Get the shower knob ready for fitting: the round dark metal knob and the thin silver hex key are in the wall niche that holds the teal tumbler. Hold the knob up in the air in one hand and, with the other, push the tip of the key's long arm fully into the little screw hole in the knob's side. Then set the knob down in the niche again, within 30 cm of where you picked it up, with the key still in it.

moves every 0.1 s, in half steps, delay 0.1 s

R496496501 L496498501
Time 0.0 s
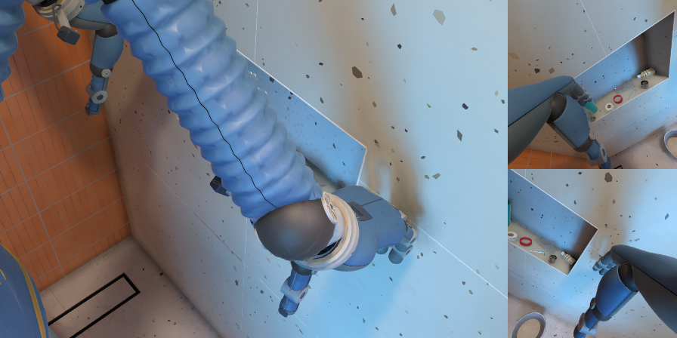C549 R539692367500600500576500565153t526483696i537667699m507668700r478668694e453543365 L454683459500600500424500435154t527517696i537333698m507332700r478331694e354544478

Ri499500500m500497500
Ri496500500m500469498r500484502
Ri493500499m501430477r500434490
Ri491500499m503414440r502406454
Rm503438433r504420417
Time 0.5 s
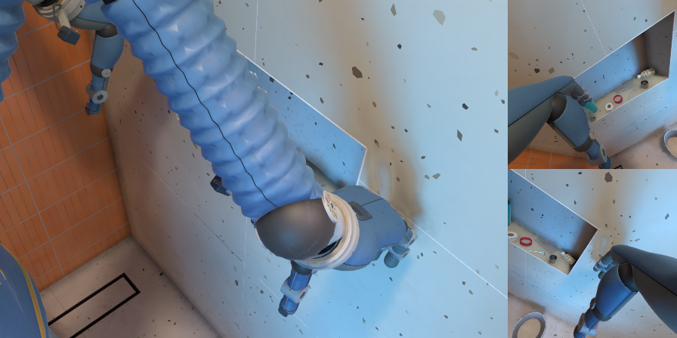C549 R538692367500600500576500565141t526483696i533666698m507632695r478643695e453543365 L454683459500600500424500435154t527517696i537333698m507332700r478331694e354544478

Rm503474452r504463426 L496496499
Rm501494481
Rm500498490r500500488
Rm500500493
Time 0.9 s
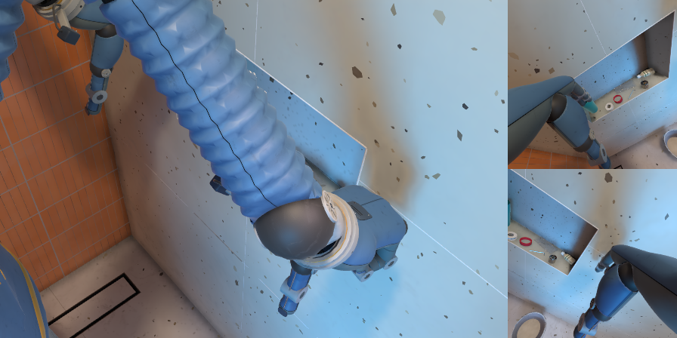C549 R538692367500600500576500565110t526482696i527667697m511570627r482564609e453543365 L454682459500600500424500435154t527517696i537333698m507332700r478331694e354543478

hold
hold
Li501500500r500508501
Li503500500m502500500r499543498
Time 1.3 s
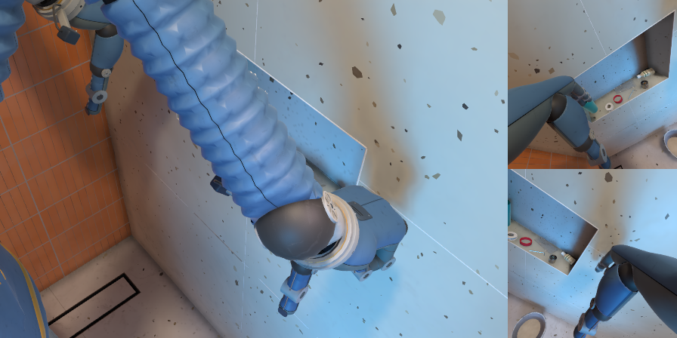C549 R538692367500600500576500565110t526482696i527667697m511570620r481564606e453543365 L454682459500600500424500435154t527517696i537333698m507332700r478332694e354543478

Li504500500m503500500r502593463
Lm504500500r504591424
Lr501551423
Lm501500500r500510455
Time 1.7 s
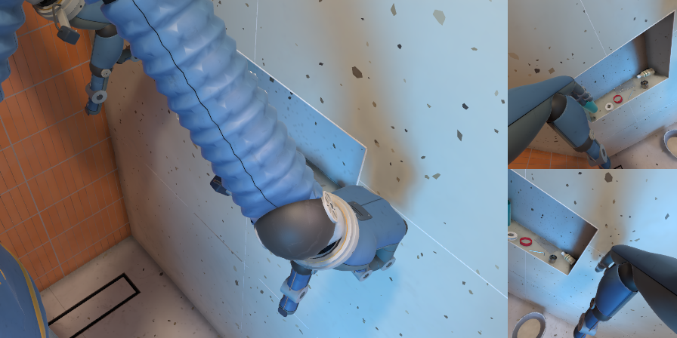C549 R538692367500600500576500565110t526482696i527667697m511570620r481564606e453543365 L454682459500600500424500434154t527517696i541333699m511332700r479433638e354543478

Lr502502487
Lr501501493
hold
hold
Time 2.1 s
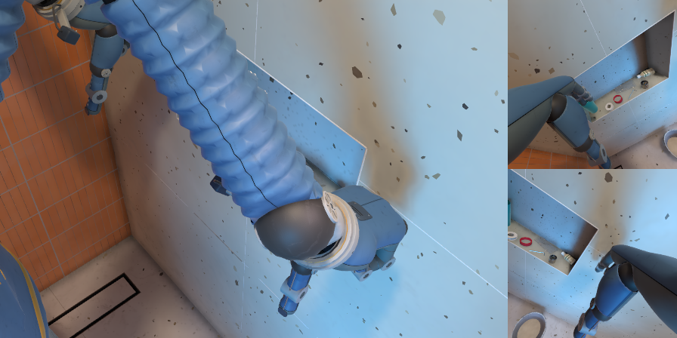C549 R538692367500600500576500565110t526482696i527667697m511570620r481564606e453543365 L454682459500600500424500435154t527518696i541333699m511332700r482436609e354543477

hold
R479514538500492500500t500502501i500491502 L502514493503514497500t500498501i501505501m500503500
R461532576500486500500t500510502i500482502 L509528487505528497500t500490502i501515501m500511500
R446550608500480500500t500511502i500482502e498528552 L513542485509538496500t500489502i500515501m500512500
R446550614500480498500t500512501i500487500e502522534 L514542488509538494500t500488501i500512500m500512500
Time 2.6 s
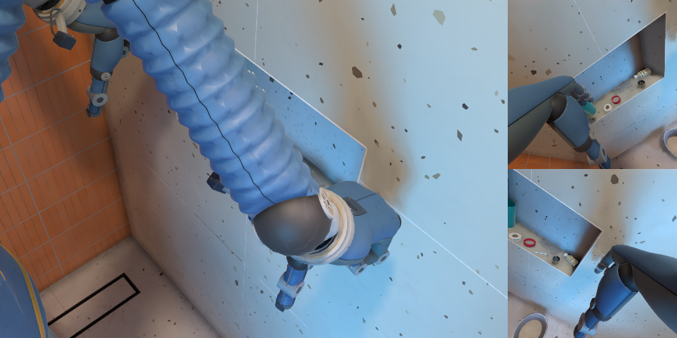C549 R536695372499600501573500568102t527486697i527657700m511570620r481564606e453545368 L455685458501600502420502440151t527514697i542340700m511336699r482435607e355545479

R445548612500480498500t500511500i500488500e515512509 L511542485509538494500t499489500i500511500m500512500
R444546609502480500500t500510500i500489500e525510500 L511540479506540492500t499490500i500511500m500512500
R444544607504478499500t500510500i500488500e527516510 L511540479507540494500t500490500i500511500m500512500
R444546609504478499500t500510500i500488500e529524518 L512542481507540494500t500490500i500511500m500512500
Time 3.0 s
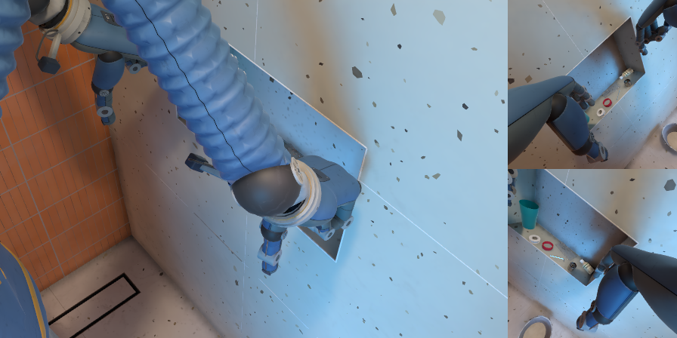C549 R528704390500600498566501575080t527500698i527641700m511570620r481564606e452547372 L458692456504600507409506459122t526500698i542355700m511351699r482435607e360550484

R445546610504478499500t500510500i500488500e531528523 L512542483507538494500t500490500i500511500m500512500
R447548612504480499500t499510500i500488493e540530519 L513542485506538492500t500491500i500512500m500512500
R454548612504480501500t500510500i502488486e538538530 L513542485506538492500t500491500i500512500m500512500
R462552612504480501500t500510500i503488480e548546529 L513542485508540492500t500491500i500511500m500512500
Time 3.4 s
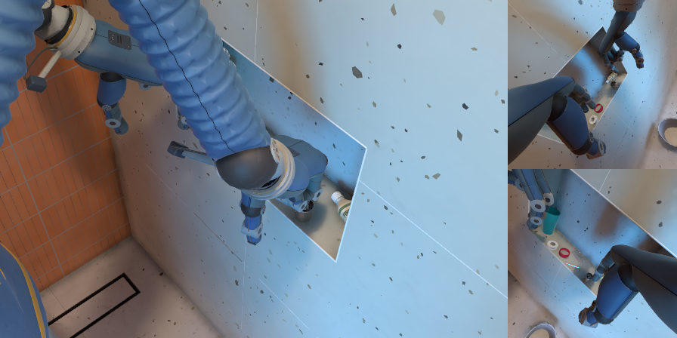C549 R517714412500600498554502584058t527513698i527623698m511570620r481564606e455551376 L462700452509599511402511486092t526487698i542371700m511368700r482435607e365558492

R476558611504482501500t500510500i503490486e551558541 L512542483509540494500t500491500i500505500m500511500
R496562608504486499500t500510494i502491493e553570549 L513540485509540494500t500490500i500504500m500505500
R523566599504490499500t501510488i501491499e558580552 L512542483507538494500t500490500m500503500
R547566589t502511482i501488500 L513542485506538492500t500499500i500503500m500502500r500500499
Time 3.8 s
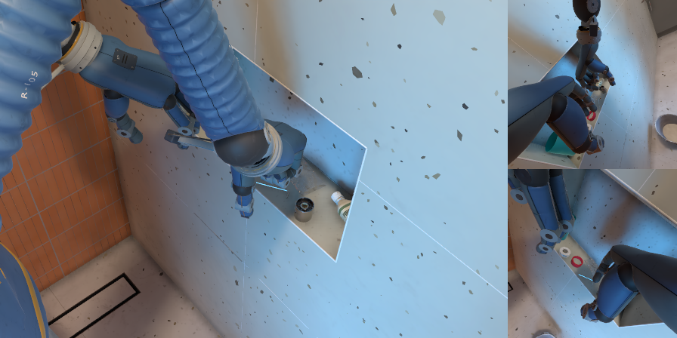C549 R512725432499600498545502590037t527526698i531608679m511570620r481564606e461559383 L465708450515598513402514512069t526476698i542381700m511381700r482435607e368568500

R557560572506496499500t502511483i501494500 L515542484506538492500t501492499i500505499m500506499r500500496
R560550557t501510489i501494499 L515540484507540494500t500498500i500500499m500501500r500501500
R551538541t501508495 L515540484507540494500t500491498i500502499m500502499r500500498
R540528529t500507499 L512538483507538494500t499500500i500497501m500497501r500500502
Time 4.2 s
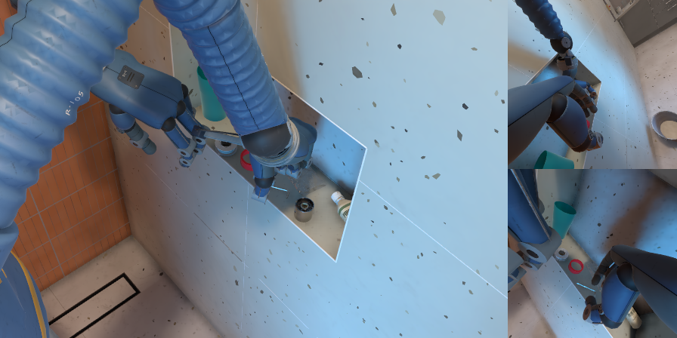C549 R521737447498600498541503591018t529541677i532599679m511570620r481564606e473572388 L468716447522597514408516536057t527468698i542386699m511385699r482435605e371577507

R523514517t500506500 L507526488503524495500t500501500i500498501
R510504508t500506500 L500512494501512498500
L498500500500502498500m500499500
Rt500504500
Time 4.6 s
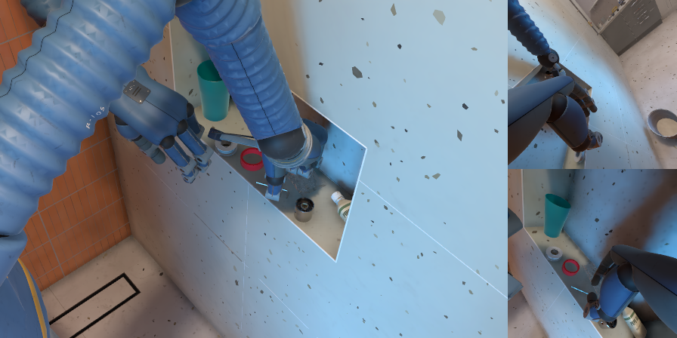C549 R527742451499600499541501591009t529549676i532597678m511570620r481564606e478578389 L470722445526596513416516552059t526468698i542383700m511383700r482435606e373584510

Rt500504500
Rt500500499i500498499m500500499
Rt501503498i501495498m500500496r500501497
R498496499t500500499i500499500m500499500r500501500 L500496498
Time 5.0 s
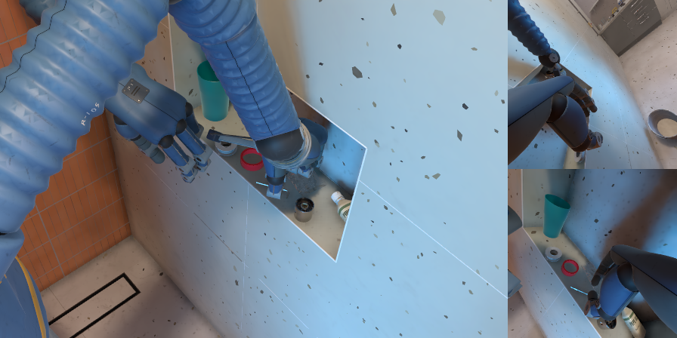C549 R527741451500600500541500591004t529553676i532596678m511570620r481564606e477578390 L470722445527596512416517552060t526468698i542383700m511382700r482435606e372585511

R497494497t500504499i500498499m500500498r500500498 L499494496
Rt500500501i500501501m500500502r500500502
Rt500500501i500502501
Rm500500502
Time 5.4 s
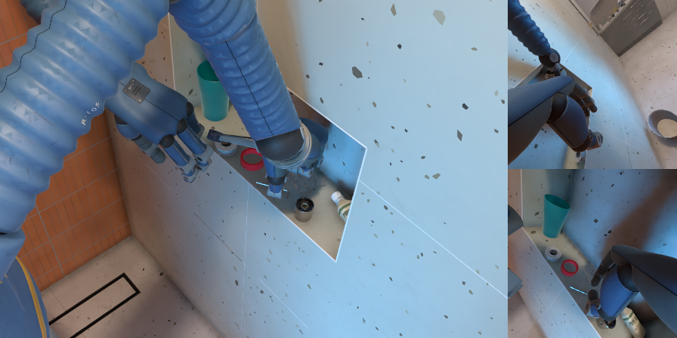C549 R527741451500600500542500591001t530555675i533594677m511570618r481565605e477578390 L470721445527596512416517552060t526468698i542383700m511382700r482435606e373584510

Rt500500501
hold
R498506499
R497522497
R497534497
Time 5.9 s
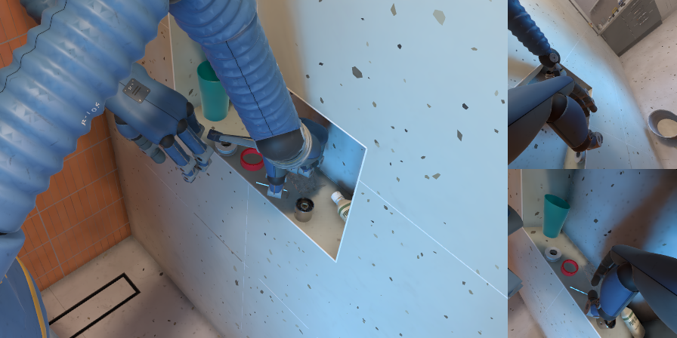C549 R527741451500600500542500591003t530554676i533596678m511570619r481565606e477578390 L470721445527596512416517552060t526468698i542383700m511382700r482435606e373584510

R497536497
R498528499
R497522497
R495518497
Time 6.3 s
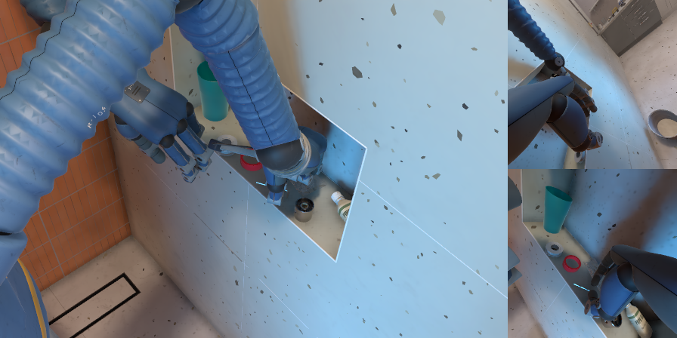C549 R527748451500600500541500591003t530554676i533596678m511570619r481565607e478583393 L470722445527596512416517552060t526468698i542383700m511382700r482435606e373584510

R497516497e502528518
R498512499e502526516
Ri499501501e504522509
hold
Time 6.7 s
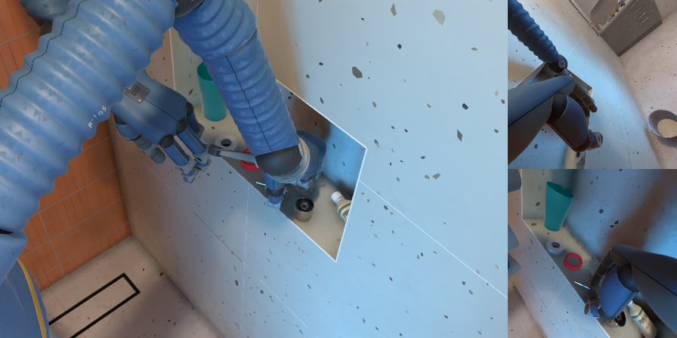C549 R527750451500600501541499591002t530554676i533595677m511570619r481565607e477586395 L470721445527596512416517552060t526468698i542383700m511382700r482435606e373584510

hold
Ri499502502
Ri499502503
Rt500505500i500498502
R497510497i500497502
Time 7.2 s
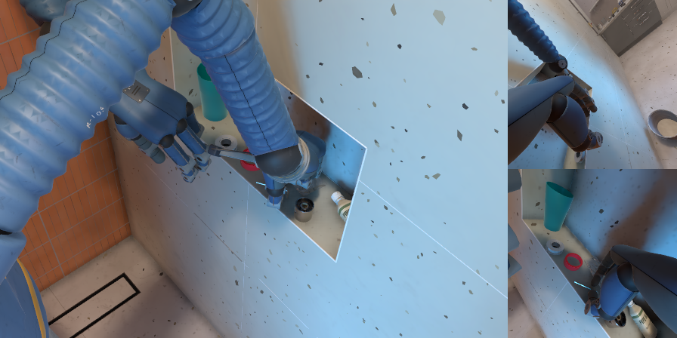C549 R527750451500600501542499591002t529554676i533594677m511570619r481565607e477586395 L470721445527596512416517552060t526468698i542383700m511382700r482435606e373584510

Rt500505500i500497501
R494510493t500504500i500497501
Ri500497501
Rt500503500i500497502
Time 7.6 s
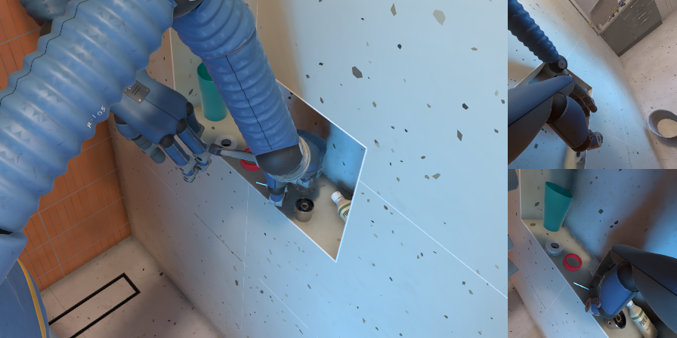C549 R527750452500600501542499591000t530560676i533591677m511570619r481565607e477586395 L470722445527596512416517552060t526468698i542383700m511382700r482435606e372584510

Rt500503500i500497502
Rt500504500i500497502
Rt500504500i500497501
Rt500504500i500497501
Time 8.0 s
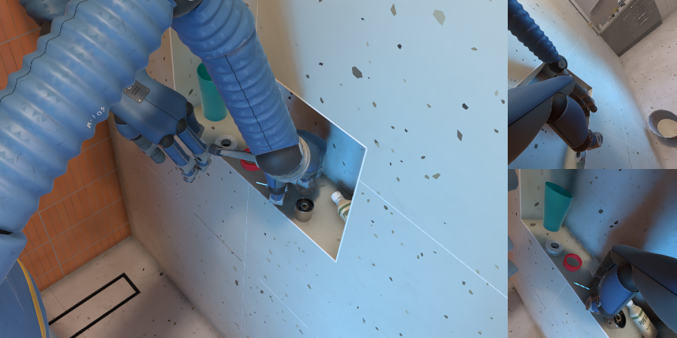C549 R527750452500600501542499591000t530563676i533587677m511570619r481565607e477586395 L470721445527596512416517552060t526468698i542383700m511382700r482435606e373584510

Rt500499500i500501501
Rt500503498i500498499m500500498r500500498
Rt501507496i501493497m500499495r500500495
Rt502510496i502491497
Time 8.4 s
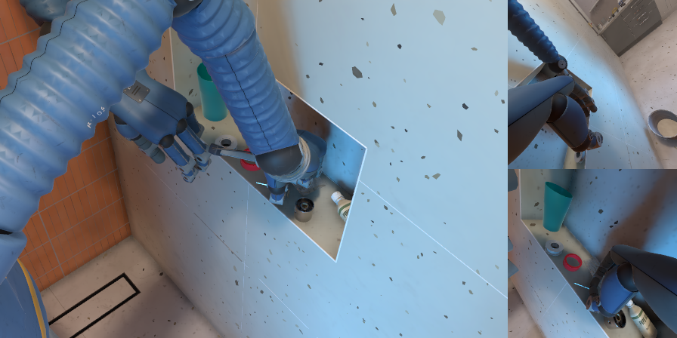C549 R527750451500600501542499591000t529564676i534587677m511570619r481565606e477586395 L470721445527596512416517552060t526468698i542383700m511382700r482435606e373584510

Rm500500495r500500495
Rm500500495r500500495
Rm500500495
Rm500500495r500501496
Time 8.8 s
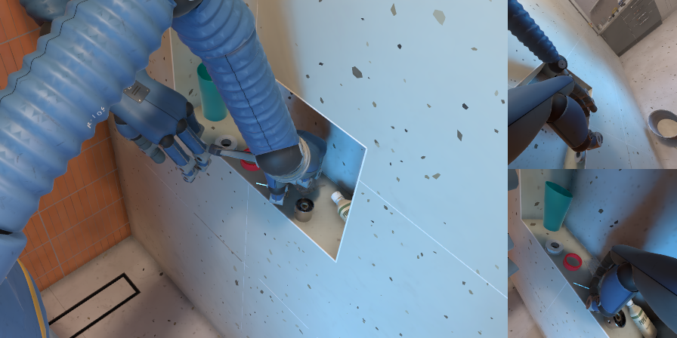C549 R527750451500600501542499591000t530565676i535586677m511570612r481565599e477586395 L470721445527596512416517552060t526468698i542383700m511382700r482435606e373584510

Rm500500495r500501496
hold
R494506493m500500495r500501496
R494500493
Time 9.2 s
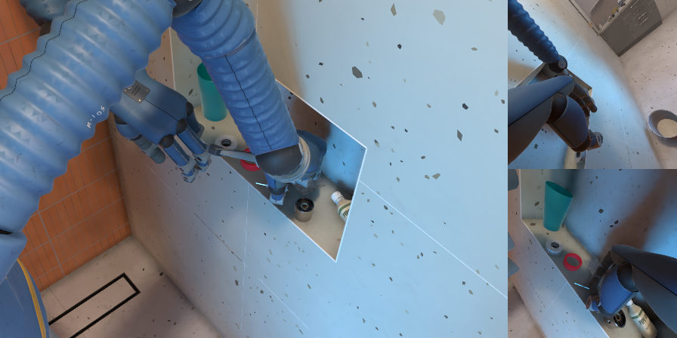C549 R527750451500600501542499591000t530565676i535586677m511569606r481566594e477586395 L470721445527596512416517552060t526468698i542383700m511382700r482435606e373584510

R494492493m500501497r500502497
R495484495t501510495m500502498r500502498
R495476497
R496472499
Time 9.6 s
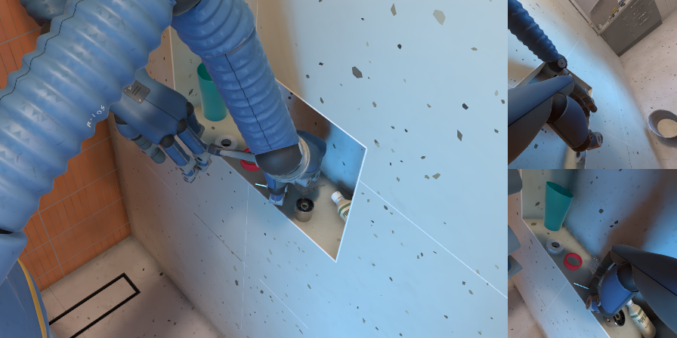C549 R527749451500600500542500591000t530565676i535586678m511571602r481568591e477585395 L470722445527596512416517552060t526468698i542383700m511382700r482435606e372584510

R496468499
R498462499500502500500
R498466499
R498476499
